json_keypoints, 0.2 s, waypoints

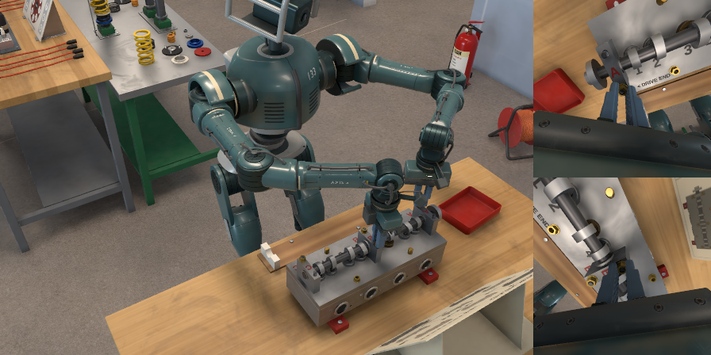R 544 -9 179, 0 1 -100, 97 -26 0, 12. L 489 178 179, 0 0 -100, -59 -81 0, 12. Base. Camera 1218 -696 1162, -67 37 -64, 50 87 -2
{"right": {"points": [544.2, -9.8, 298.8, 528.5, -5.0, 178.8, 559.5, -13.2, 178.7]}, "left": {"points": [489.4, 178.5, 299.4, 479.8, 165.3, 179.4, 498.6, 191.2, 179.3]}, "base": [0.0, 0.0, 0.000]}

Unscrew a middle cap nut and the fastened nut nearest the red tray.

{"right": {"points": [544.0, -10.5, 298.5, 533.7, -12.0, 178.6, 553.2, -7.8, 178.5]}, "left": {"points": [488.7, 178.3, 299.4, 487.2, 168.0, 179.4, 490.4, 187.8, 179.4]}, "base": [0.0, -0.1, 0.000]}
